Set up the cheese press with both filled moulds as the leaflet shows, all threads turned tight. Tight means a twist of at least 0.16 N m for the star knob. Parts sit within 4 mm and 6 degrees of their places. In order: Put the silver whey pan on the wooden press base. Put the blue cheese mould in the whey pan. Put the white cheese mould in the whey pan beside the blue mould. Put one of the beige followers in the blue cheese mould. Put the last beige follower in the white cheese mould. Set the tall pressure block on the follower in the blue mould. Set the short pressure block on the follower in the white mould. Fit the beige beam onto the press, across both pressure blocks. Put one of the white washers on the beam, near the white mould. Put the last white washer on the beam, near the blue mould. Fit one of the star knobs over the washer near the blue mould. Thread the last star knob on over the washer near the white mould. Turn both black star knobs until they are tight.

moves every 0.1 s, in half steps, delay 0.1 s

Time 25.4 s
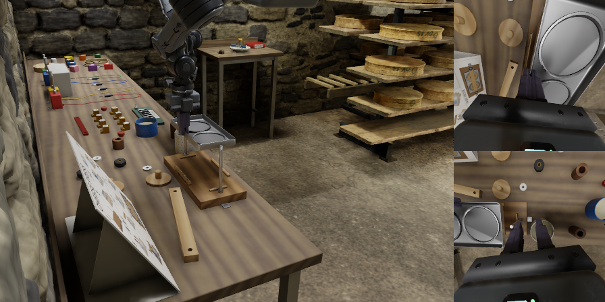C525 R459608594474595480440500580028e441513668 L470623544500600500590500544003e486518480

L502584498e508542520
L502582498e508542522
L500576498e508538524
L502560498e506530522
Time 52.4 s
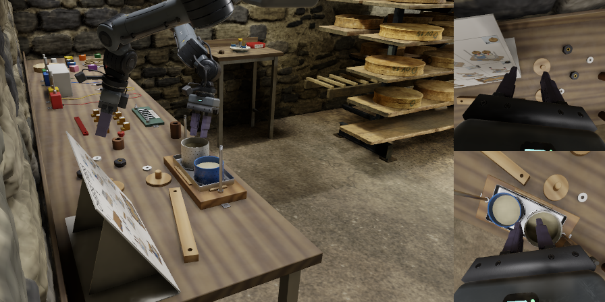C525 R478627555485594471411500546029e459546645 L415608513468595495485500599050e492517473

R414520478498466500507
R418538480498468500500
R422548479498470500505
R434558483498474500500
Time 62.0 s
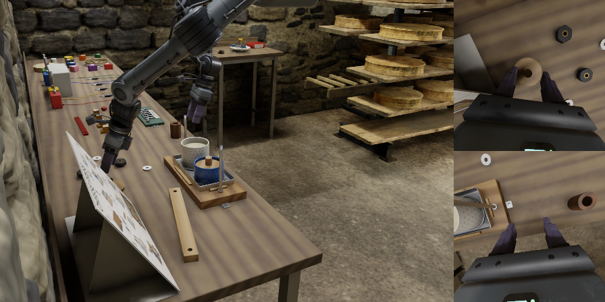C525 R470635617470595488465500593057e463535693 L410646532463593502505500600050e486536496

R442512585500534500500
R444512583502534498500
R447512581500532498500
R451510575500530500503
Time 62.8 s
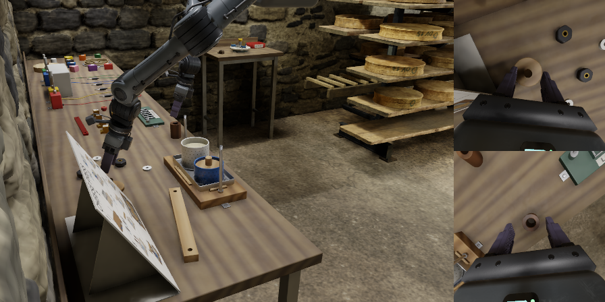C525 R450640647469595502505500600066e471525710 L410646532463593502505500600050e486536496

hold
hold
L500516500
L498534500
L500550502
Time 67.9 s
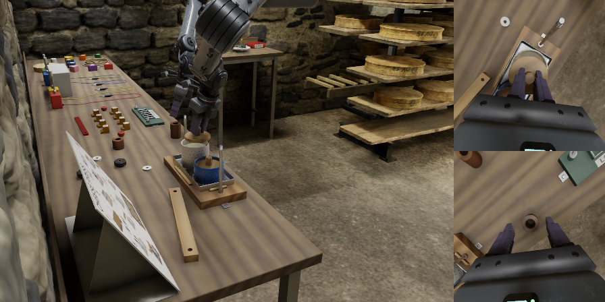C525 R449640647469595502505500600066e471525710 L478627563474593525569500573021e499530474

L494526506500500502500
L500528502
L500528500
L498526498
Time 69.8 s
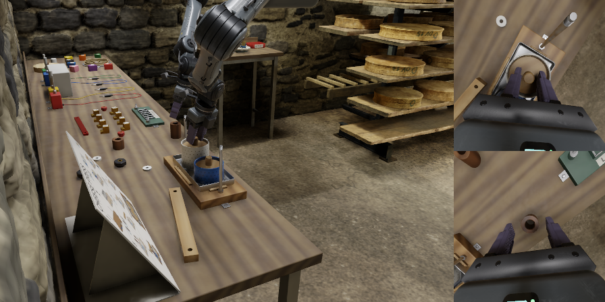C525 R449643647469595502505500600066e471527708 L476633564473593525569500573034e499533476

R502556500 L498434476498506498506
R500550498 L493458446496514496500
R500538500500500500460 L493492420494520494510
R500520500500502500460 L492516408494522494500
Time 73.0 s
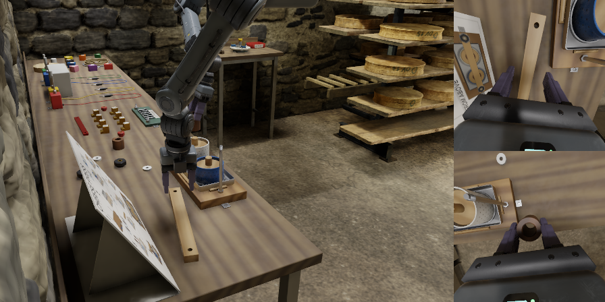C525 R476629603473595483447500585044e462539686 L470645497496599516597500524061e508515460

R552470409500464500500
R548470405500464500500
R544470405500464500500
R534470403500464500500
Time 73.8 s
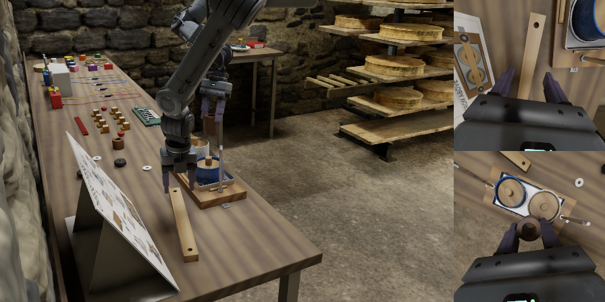C525 R491616559486595472410500544044e463551644 L470645497496599515597500524061e508515460

R496478400500468500500
R496508416500472500500
R499538440500480500500
R499546470498490500500
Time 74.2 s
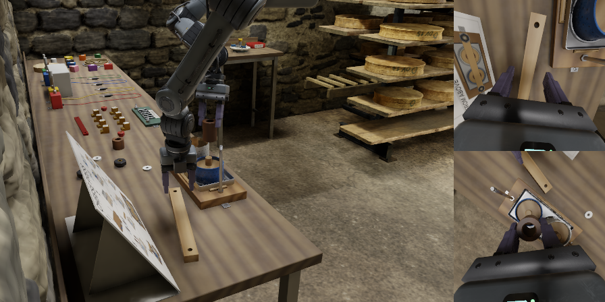C525 R491617540492595470403500525044e463547629 L470645497496599515597500524061e508515460

R498540492498496500500
R498526502
hold
hold
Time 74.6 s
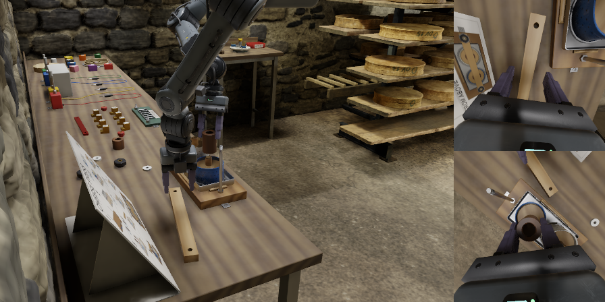C525 R491623539493595469403500523044e463547629 L470645497496599516597500524061e508515460

hold
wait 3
R498506492
R496514484
R498522486
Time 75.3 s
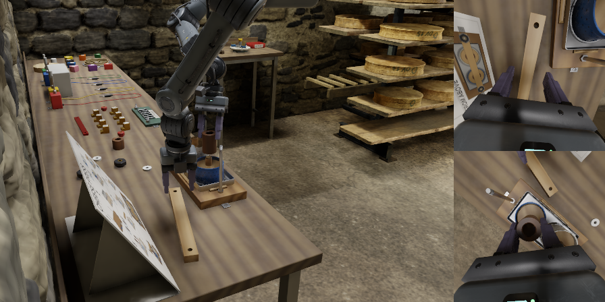C525 R490624538493595470403500523044e464547628 L470645497496599516597500524061e508515460

R500528494
R500528500
R500526500
R500526500
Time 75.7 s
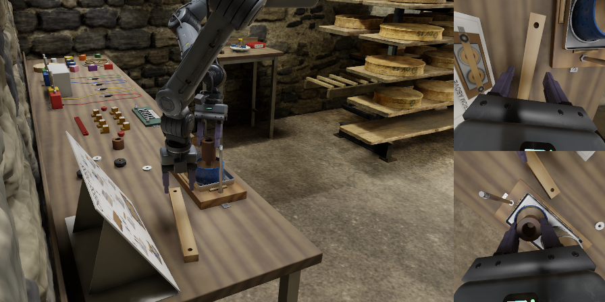C525 R490629537493595470403500523044e465548627 L470645497496599516597500524061e508515460

R502522500
R500514502
hold
hold
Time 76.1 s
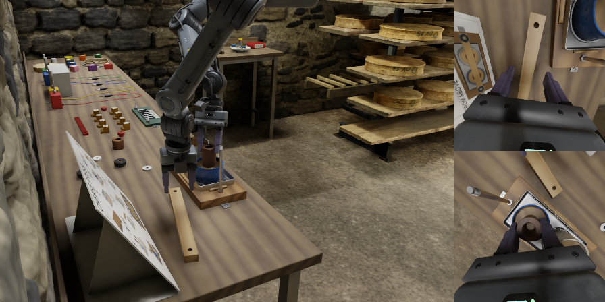C525 R490634537493595469403500523044e466549627 L470645497496599516597500524061e508515460

hold
R500500500500500500514
hold
hold
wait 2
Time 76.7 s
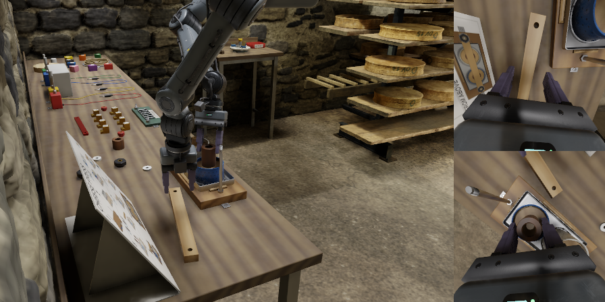C525 R490634537493595469403500523058e466549627 L470645497496599516597500524061e508515460

hold
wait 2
R500484500
R498464502
R490440508500504500500
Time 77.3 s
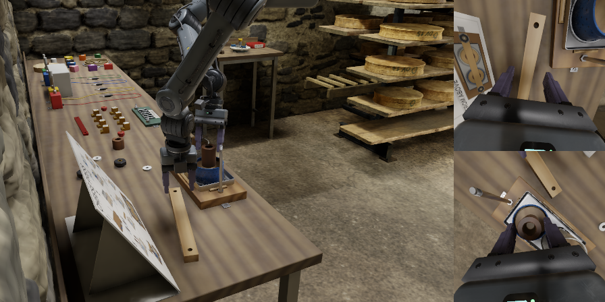C525 R490630537493595469403500523058e465548628 L470645497496599516597500524061e508515460

R476428518500508500500
R451452539500516500500
R427488557500522500500
R421512567500524500500
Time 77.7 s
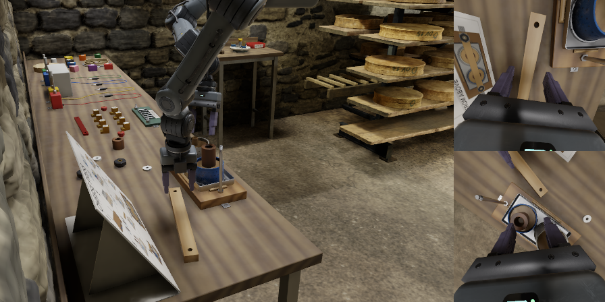C525 R482620543490595470405500532058e461546633 L470645497496599516597500524061e508515460

R421522567500526500503e487498576
R419526565500526500500e491498574
R419526565498526502500
R419524567498526502500
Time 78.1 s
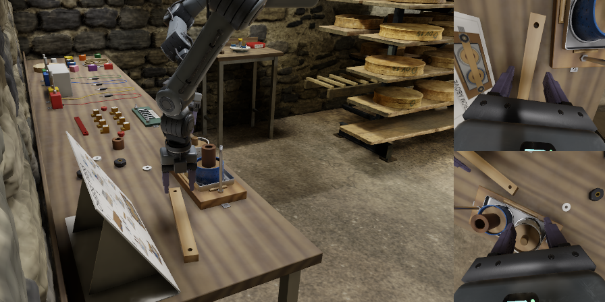C525 R464625558484595472413500550058e457545649 L470645497496599516597500524061e508515460

R421524567500524500500
R421526565500524500500
R421526565498526502500
R419524567498526502500
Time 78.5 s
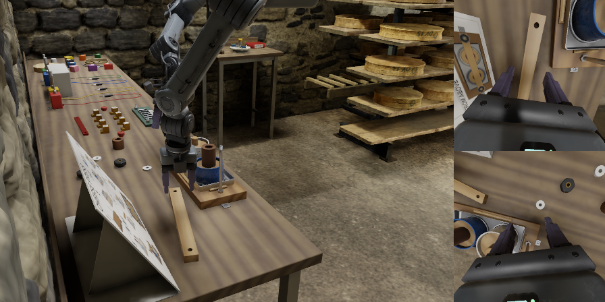C525 R446630573479594475425500566061e456543663 L470645497496599516597500524061e508515460

R421524567500526502503 L500500500
R419524567500526502500
R421526565500524500500
R421526567500524500500
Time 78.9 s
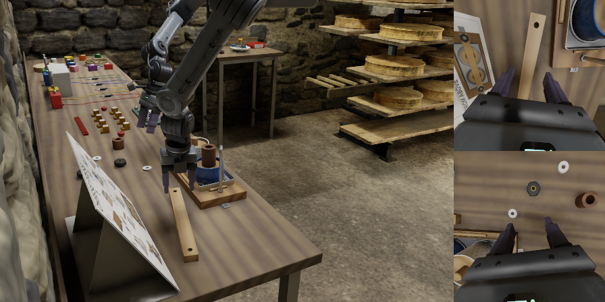C525 R426637590473594480441500581062e457540674 L470645497496599516597500524061e508515460

R421524567498526502500
R423524567498526502500
R423524567500526502500
R425524563500524502500
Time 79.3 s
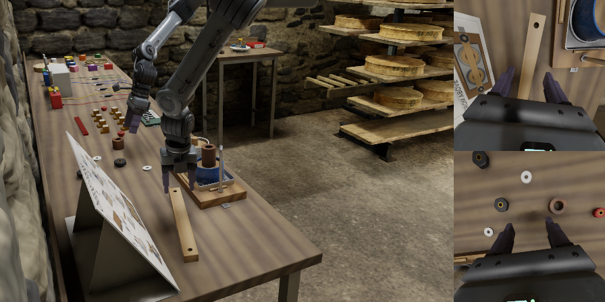C525 R410641603469594485456500590064e457539676 L470645497496599516597500524061e508515460

R431522557500522502500
R449516545500516500500
R467510529500510500500
R482504514500506502500
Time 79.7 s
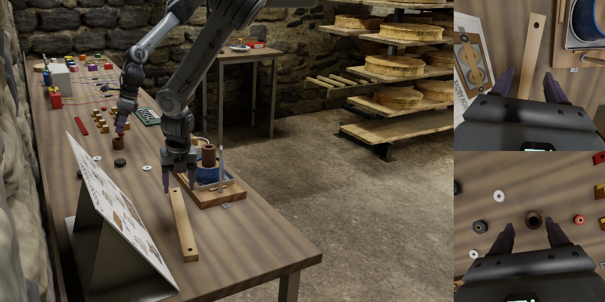C525 R396646615467594489470500595064e457539675 L470645497496599516597500524061e508515460

hold
hold
hold
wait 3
R500516500
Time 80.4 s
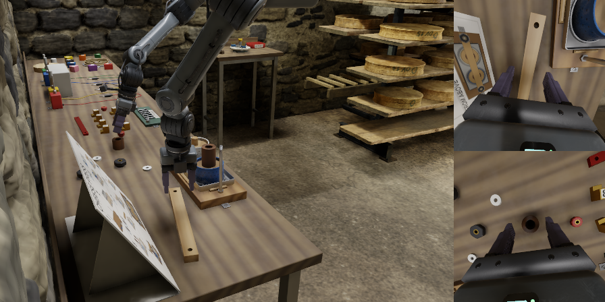C525 R395646616466593490471500596064e457539675 L470645497496599516597500524061e508515460

R500534500
R502550498
R500556498
R500548498500500500500
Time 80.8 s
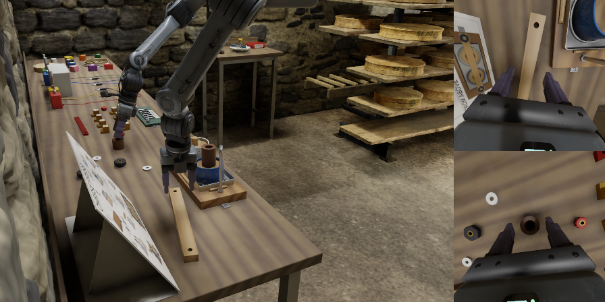C525 R395653616466593490471500596064e458542671 L470645497496599516597500524061e508515460

R500536500
R500518500
R500506500
hold
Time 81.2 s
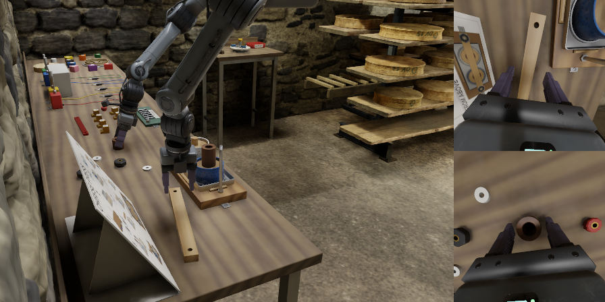C525 R396661615466594490471500596064e459546664 L470645497496599516597500524061e508515460

R500498500500500500460
R500498500500500500460
R498500500500500500460
hold
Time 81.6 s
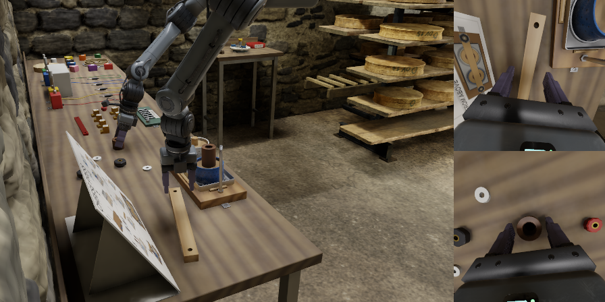C525 R396661615466593490471500596064e459546664 L470645497496599516597500524061e508515460

R500500500500500500460
R500500500500500500460
R500500500500500500490
R500500500500500500490
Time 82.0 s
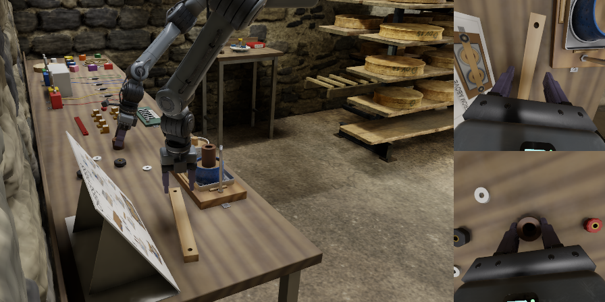C525 R395661615466593490471500596045e459546664 L470645497496599516597500524061e508515460

R500500500500500500490
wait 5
R502482500
R506464494500498500500
R521456472500490500500
R545454447500484500500
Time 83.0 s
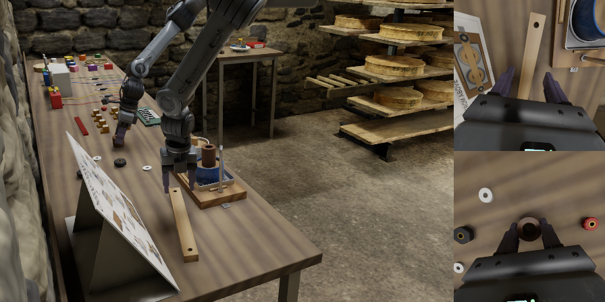C525 R396657615466593490471500596045e458544667 L470645497496599516597500524061e508515460

R561458431500478500500
R565460425500476498500
R565462423500474498500
R567462423500474500500
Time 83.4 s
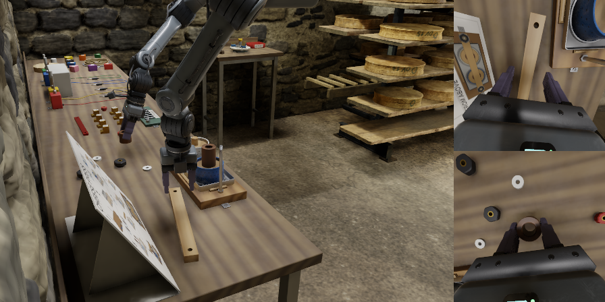C525 R408647601468594485456500590045e457542671 L470645497496599516597500524061e508515460

R573462429500474500500
R575462433500474500500
R579462439500474500500
R585462444500474498500
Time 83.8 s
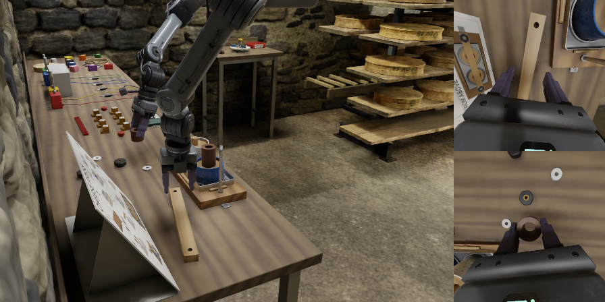C525 R424639585471593478439500579045e456541669 L470645497496599516597500524061e508515460

R589460452500474498500
R589460460500474500500
R593462466500476500500
R597462470500476498500
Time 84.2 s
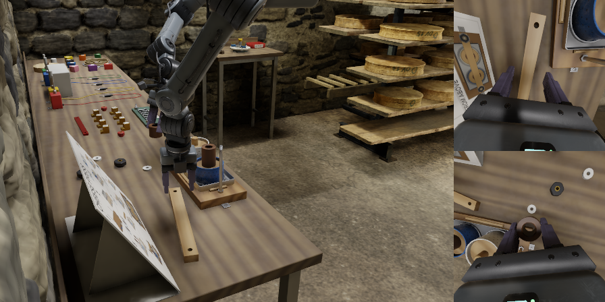C525 R444630574477593473424500565045e456541667 L470645497496599516597500524061e508515460

R600462472500474498500
R596464476500474500500
R594472478500476500500
R586482478500480500500
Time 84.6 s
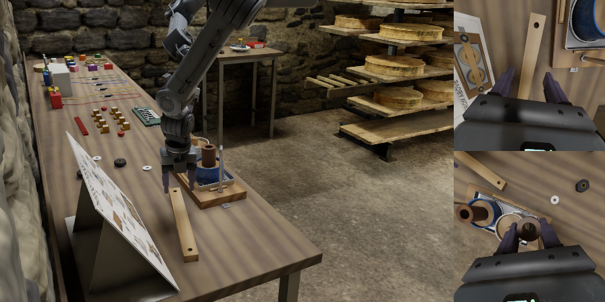C525 R466621568482593469413500549045e457543663 L470645497496599516597500524061e508515460

R554506487500488500500
R520526494500494500500
R502522500
hold
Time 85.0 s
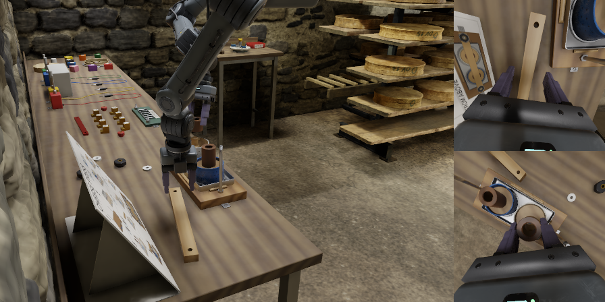C525 R478622565486594468408500539045e458546659 L470645497496599516597500524061e508515460

hold
hold
hold
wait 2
R496508490
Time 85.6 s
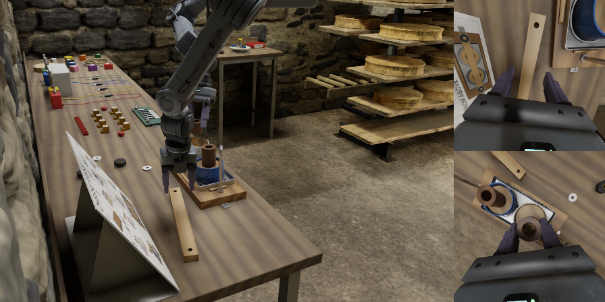C525 R478623565486593467408500539045e458546660 L470645497496599516597500524061e508515460

R494516484
R496522486500500498500
R498526496
R500528500500500500500
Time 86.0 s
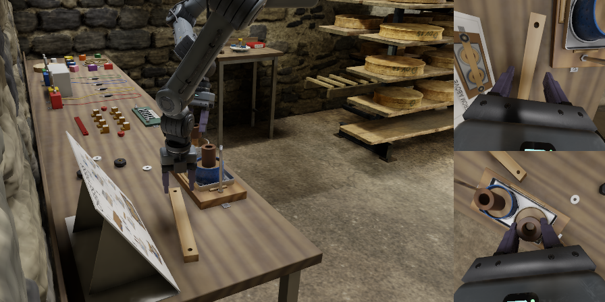C525 R477627563487594468408501540045e459547657 L470645497496599516597500524061e508515460

R500528500
R500526500
R500522500
R502514502
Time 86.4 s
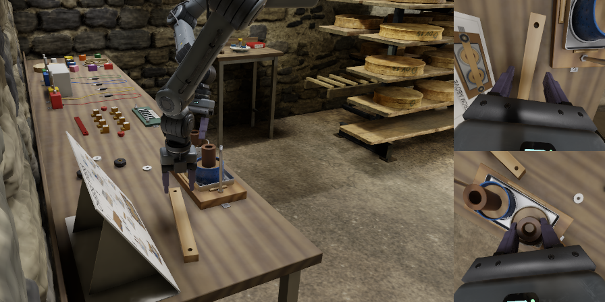C525 R477633563486594468408500539045e459547657 L470645497496599516597500524061e508515460

hold
R500500500
hold
R500500500500500500513
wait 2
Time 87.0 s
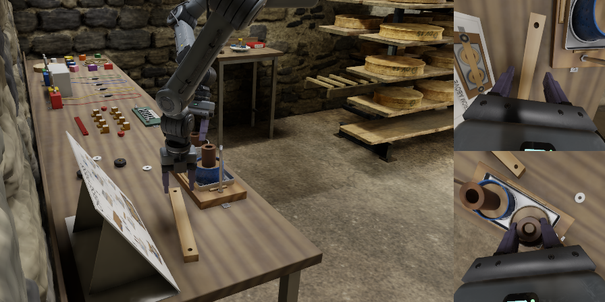C525 R477634563486594468408500540045e460547657 L470645497496599516597500524061e508515460

hold
hold
hold
R500486500 L504508486
R500466500 L507518470
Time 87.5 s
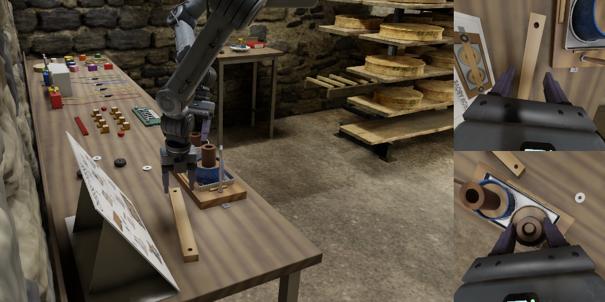C525 R477634563486594468408500539058e460547657 L470645497496599516597500524061e508515460

R498442498 L511536452
R492430502500502500500 L511552446
R462450513502512500500 L507562464
R430484525502522500500 L504562490
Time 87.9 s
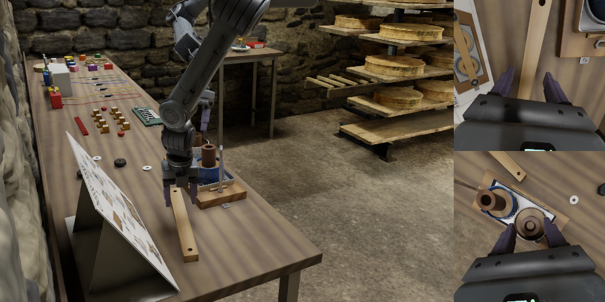C525 R476622563486593467408500540058e458546658 L472653487496599516597500524061e510519461

R413510532502526500500 L500552502
R411526532502528498500 L500536502500500500460
R411530530500528498500 L500518498500500500460
R411532532500528500497 L500506498498500500460
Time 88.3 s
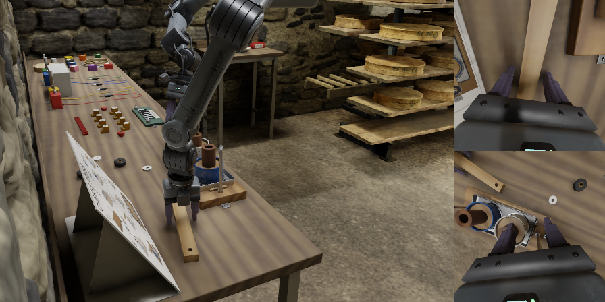C525 R459623569481594472418500557058e456543663 L473664486496599516597500524061e508527467

R409532532502528500500
R411532532502528500500
R411530532500528500500 L500498500500500500460
R413530532500526500500 L500498500500500500464
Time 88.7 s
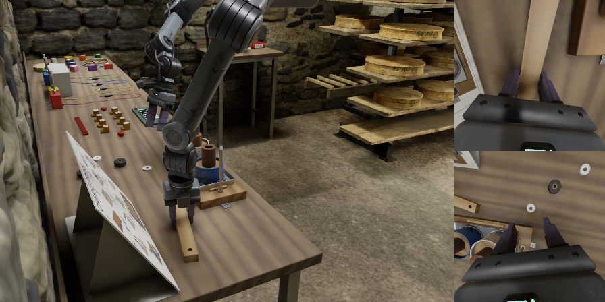C525 R439630576476594477432500573055e456542666 L473665486496599515597500524036e507528467

R415528530500526500500
R422526525500524500500
R442520521500518500500
R464512513500512500500
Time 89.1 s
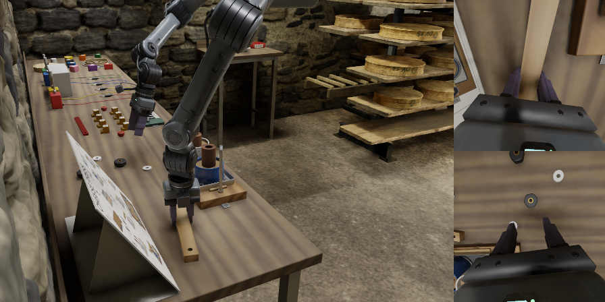C525 R418637583472595483449500586055e455542663 L473665486496599515597500524035e507528467

R482506504 L500500500
hold
hold
hold
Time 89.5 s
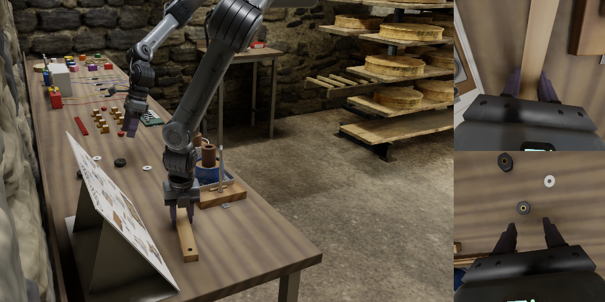C525 R415638584472595484452501588055e455542663 L473665486496599515597500524035e507528467

L500482500
L500462500
L498438502e507450470
L500418510e511440464
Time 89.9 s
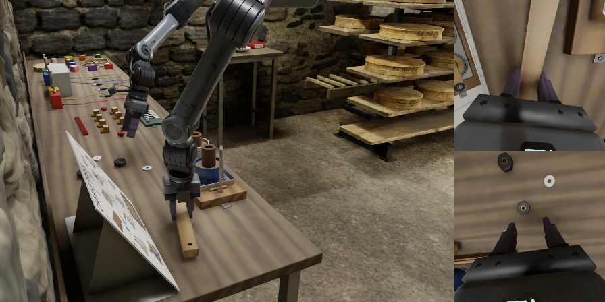C525 R415638584472595484452500588055e455541663 L473657487496599515597500524035e509521463

R500500500 L504408524502498500500e521438462
L509410540502496500500e531452465
L511420558500494498500e532470475
L511432572500492498500
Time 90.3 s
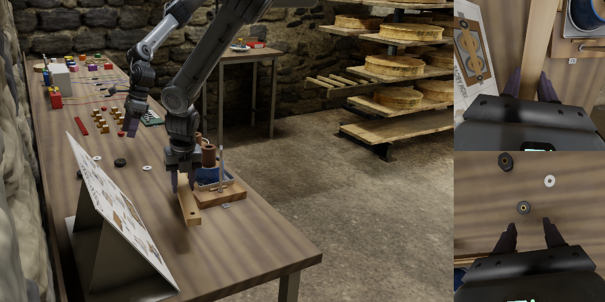C525 R415638584472595484452501588055e455542663 L474637495496599515596500527035e515510455

L512444584502492500500
L514452588502492500500
L514456590500492500500
L514456592500492500500
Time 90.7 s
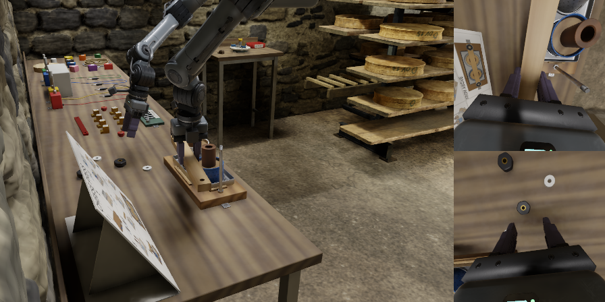C525 R415638584472595484452500588055e455541663 L477627512495599515595500532035e515509455

L516456592502492500500
L516456590500492500500
L516456592500492500500e443506535
L514458592500490500500e437508543
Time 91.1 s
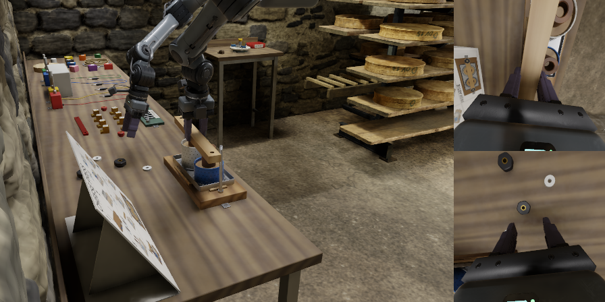C525 R415638584472595484452500588055e455541663 L480617532494599514592500539035e507511459

L514464586500492500500e437512549
L513476578502492500500e443512551
L509502548e469518537
L502524518
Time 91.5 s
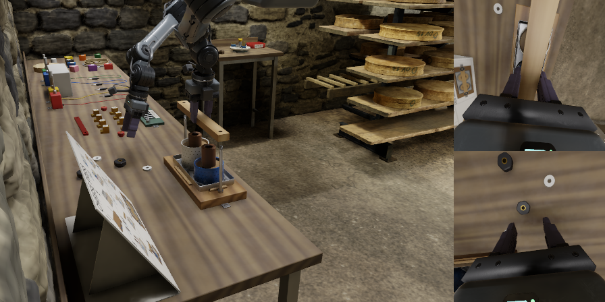C525 R415638584472595484452500588055e455541663 L483612551492599514590500544035e492514471

L500520502
L500506500
hold
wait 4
L502510500
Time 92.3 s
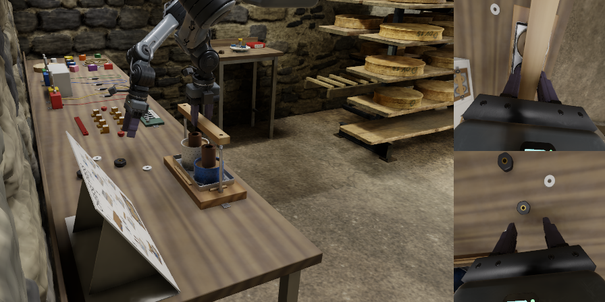C525 R415638584472595484452500588055e455541663 L483615551493599515590500544035e492516472

L502522500
L502526500
L500522498
L498512500
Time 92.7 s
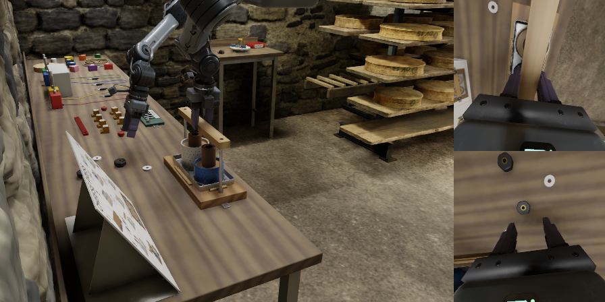C525 R415638584472595484452500588055e455541663 L484619551493599515590500544035e493518472

hold
hold
hold
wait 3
L500508500
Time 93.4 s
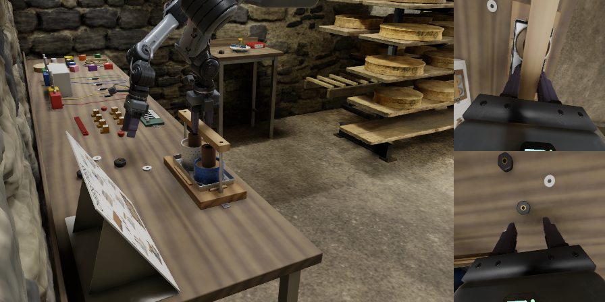C525 R415638584472595484452500588055e455541663 L483620551493599515590500544035e493519473

L500516500
L502520500
L500522500
L500522500
